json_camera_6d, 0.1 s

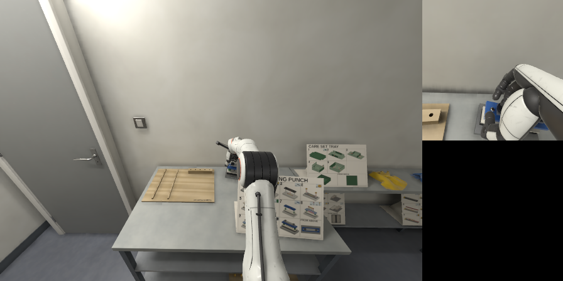R 131 169 1057, -22 80 55, 46 -41 79, 17, tips 24 40 156, 24 93 156, 9 62 106, -14 57 94, -30 55 85. Base. Camera 756, 0 -89 -46
{"arm": {"position": [0.131, 0.169, 1.057], "rotation": [-0.859, -0.428, 0.282, 0.463, -0.411, 0.785], "gripper": 0.017, "thumb": [0.024, 0.040, 0.156], "index": [0.024, 0.093, 0.156], "middle": [0.009, 0.062, 0.106], "ring": [-0.014, 0.057, 0.094], "little": [-0.030, 0.055, 0.085]}, "base": [0.000, 0.000, 0.000]}

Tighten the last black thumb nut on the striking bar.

{"arm": {"position": [0.137, 0.163, 1.054], "rotation": [-0.913, -0.374, 0.162, 0.327, -0.435, 0.839], "gripper": 0.019, "thumb": [0.024, 0.038, 0.156], "index": [0.024, 0.095, 0.156], "middle": [0.009, 0.062, 0.106], "ring": [-0.014, 0.057, 0.094], "little": [-0.030, 0.056, 0.085]}, "base": [0.000, 0.000, 0.001]}
